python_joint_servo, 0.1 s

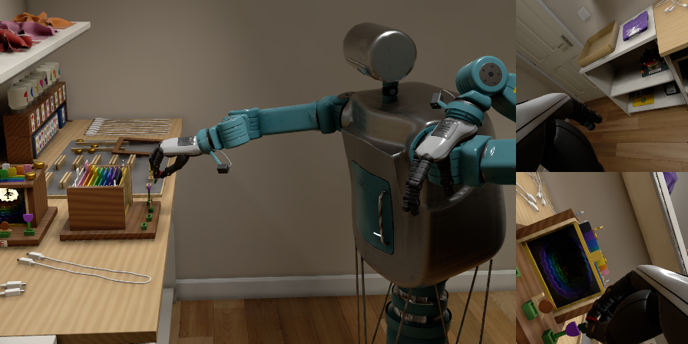R joints 91 38 -75 113 12 -102 57, 637 -238 112, 37 -49 -79, 89 -5 45, 0, tips 15 39 124, 24 54 125, 6 53 125. L joints 92 123 -32 130 104 -91 39, 297 469 246, 0 0 -100, -91 -42 0, 96, tips 15 12 123, 21 -106 124, 4 -106 125. Torso joints 179. Base. Camera 928 1443 638, -30 -91 -30, -95 31 1
right.servo_j([1.583, 0.667, -1.310, 1.969, 0.211, -1.778, 1.001])
right.gripper.move(0.000)
right.move_thumb(0.015, 0.039, 0.124)
right.move_index(0.024, 0.054, 0.125)
right.move_middle(0.006, 0.053, 0.125)
left.servo_j([1.599, 2.146, -0.567, 2.265, 1.809, -1.585, 0.682])
left.gripper.move(0.096)
left.move_thumb(0.015, 0.012, 0.123)
left.move_index(0.021, -0.106, 0.124)
left.move_middle(0.004, -0.106, 0.125)
torso.move(0.179)
base.move(0.000, 0.000, 0.000)

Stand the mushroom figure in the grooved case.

right.servo_j([1.596, 0.489, -1.374, 1.845, 0.123, -1.807, 1.019])
right.move_thumb(0.016, 0.054, 0.119)
right.move_index(0.022, 0.046, 0.122)
right.move_middle(0.006, 0.046, 0.121)
left.servo_j([1.599, 2.145, -0.564, 2.262, 1.811, -1.587, 0.681])
torso.move(0.178)
